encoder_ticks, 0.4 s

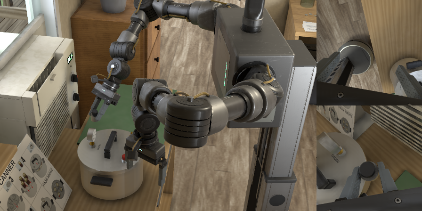R joints 84 44 -118 105 -19 -20 -85, 584 -193 222, 48 43 -77, 67 -74 0, 33. L joints 117 49 -117 133 -74 9 -139, 400 315 369, 0 0 -100, 77 -64 0, 110. Torso joints 899. Base. Camera 441 1367 1334, -6 -82 -56, -100 6 2
3004,2543,710,3239,1827,1822,1079,33,3380,2607,715,3564,1209,2149,472,110,899,0,0,2048

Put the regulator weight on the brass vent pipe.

3052,2525,714,3412,1773,1761,1103,23,3381,2607,716,3566,1209,2148,473,110,899,0,0,2048
